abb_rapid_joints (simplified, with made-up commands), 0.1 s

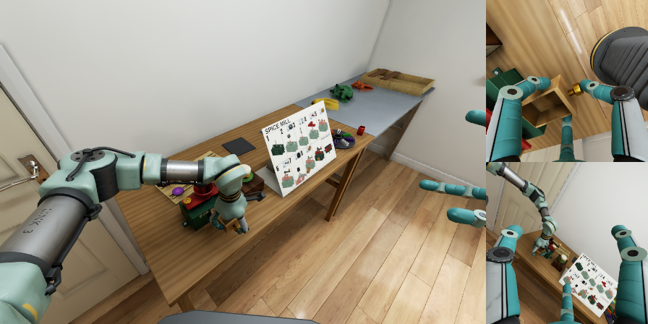R joints 20 44 40 126 -91 101 -143, 361 -292 462, 44 90 -7, 90 -43 9, 142, tips 0 -82 147, 71 41 147, -71 41 147. L joints 81 22 -99 97 -130 91 -84, 497 66 92, 6 -2 -100, -69 -72 -3, 56, tips 0 32 146, 33 -18 146, -34 -19 146. Torso joints 474. Base. Camera 111 4 670, 77 6 -63, 7 -100 0
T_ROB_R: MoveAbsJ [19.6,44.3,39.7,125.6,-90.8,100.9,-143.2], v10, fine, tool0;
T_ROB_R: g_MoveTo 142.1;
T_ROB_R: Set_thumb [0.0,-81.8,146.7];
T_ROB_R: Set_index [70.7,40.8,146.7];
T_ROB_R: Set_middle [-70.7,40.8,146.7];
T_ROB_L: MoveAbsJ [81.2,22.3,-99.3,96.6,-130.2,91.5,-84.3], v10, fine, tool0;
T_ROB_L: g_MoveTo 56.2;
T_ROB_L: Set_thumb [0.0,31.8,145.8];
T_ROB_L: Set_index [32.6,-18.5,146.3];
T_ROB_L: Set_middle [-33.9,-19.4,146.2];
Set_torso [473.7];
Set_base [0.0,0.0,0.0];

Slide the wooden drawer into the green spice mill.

T_ROB_R: MoveAbsJ [19.7,44.2,39.7,125.8,-90.8,100.8,-142.9], v10, fine, tool0;
T_ROB_R: Set_middle [-70.7,40.8,146.8];
T_ROB_L: MoveAbsJ [80.2,20.2,-100.3,91.8,-127.5,91.5,-88.8], v200, fine, tool0;
T_ROB_L: g_MoveTo 40.7;
T_ROB_L: Set_thumb [0.0,29.2,144.9];
T_ROB_L: Set_index [15.6,-15.5,141.5];
T_ROB_L: Set_middle [-15.9,-16.2,142.1];
Set_base [-0.1,0.0,0.0];
